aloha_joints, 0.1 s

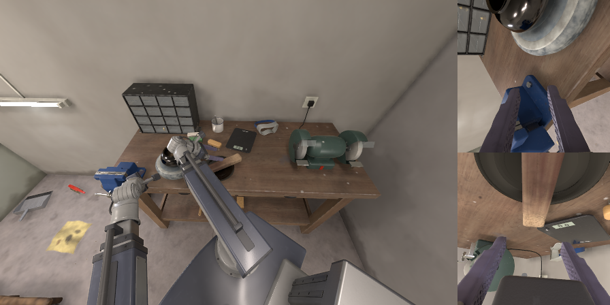R joints 18 15 18 -50 -96 -85, 385 -468 1013, -33 -69 -64, 90 -43 0, 68. L joints -32 4 25 0 -40 103, 569 -155 1014, 65 -41 -64, -65 14 -75, 34. Torso joints 677. Camera 8 -64 1626, 41 -54 -74, -80 -60 0
[-0.558, 0.004, 0.025, 0.001, -0.693, 1.795, 0.42, 0.311, 0.015, 0.018, -0.870, -1.669, -1.487, 0.86, 0.677]

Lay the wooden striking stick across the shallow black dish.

done
